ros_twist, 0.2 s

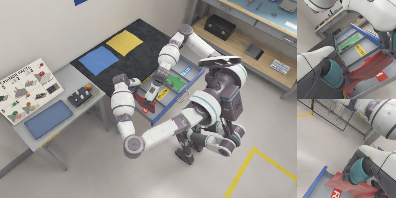R 421 301 919, 0 0 -100, -1 100 0, 0, tips 21 47 154, 28 62 155, 6 59 154. L 585 299 908, 1 0 -100, -1 100 0, 0, tips 21 -41 153, 29 -59 154, 7 -58 154. Base. Camera -5 928 2158, 31 -44 -84, -75 -66 7

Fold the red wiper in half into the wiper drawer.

right_twist: {linear: {x: -0.005, y: 0.017, z: -0.046}, angular: {x: 0.00, y: 0.00, z: 0.00}}
right_gripper: {position: 0.000}
right_thumb: {thumb_x: 0.000, thumb_y: 0.000, thumb_z: 0.000}
right_index: {index_x: 0.000, index_y: 0.000, index_z: 0.000}
right_middle: {middle_x: 0.000, middle_y: 0.000, middle_z: 0.000}
left_twist: {linear: {x: -0.005, y: 0.009, z: -0.045}, angular: {x: 0.00, y: 0.00, z: 0.00}}
left_gripper: {position: 0.000}
left_thumb: {thumb_x: 0.000, thumb_y: 0.000, thumb_z: 0.000}
left_index: {index_x: 0.000, index_y: 0.000, index_z: 0.000}
left_middle: {middle_x: 0.000, middle_y: 0.000, middle_z: 0.000}
cmd_vel: {linear: {x: 0.000, y: 0.000}, angular: {z: 0.00}}
